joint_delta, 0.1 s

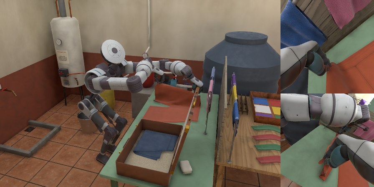R joints 137 11 -81 120 67 -88 96, 548 242 201, -5 16 -99, 96 27 0, 0, tips 20 45 153, 29 63 155, 6 67 154. L joints 126 41 -80 85 54 -84 50, 936 262 141, -3 16 -99, -98 -18 0, 0, tips 18 -46 152, 30 -54 152, 6 -56 152. Torso joints 275. Base. Camera 1442 -1709 1114, -45 78 -44, 87 49 -2

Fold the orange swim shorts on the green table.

R500503501501502499499500t505532487i500477490m501491495 L501498500499500499500500t506475490i499514493m500505497 B500500500
